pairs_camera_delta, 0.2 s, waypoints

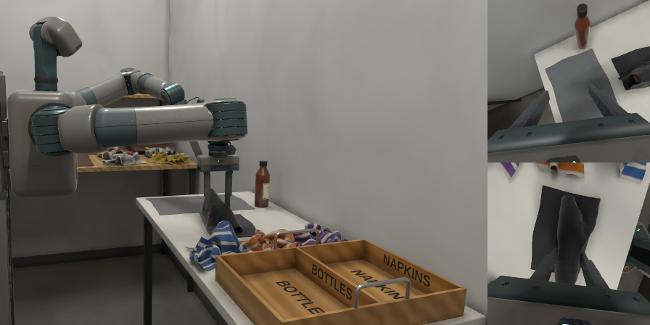R -86 141 1530, -2 99 16, -93 3 -36, 56. L -168 -23 1792, 36 88 31, 16 27 -95, 100. Base. Camera 445, 4 -99 -16

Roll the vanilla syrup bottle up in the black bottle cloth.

R: position x=-16 y=-1 z=-7 rotation rx=+3.2 ry=+1.3 rz=-7.7 grip=-5 | L: position x=+0 y=+0 z=+0 | base forward=+0 left=+0 turn_left=+0.0
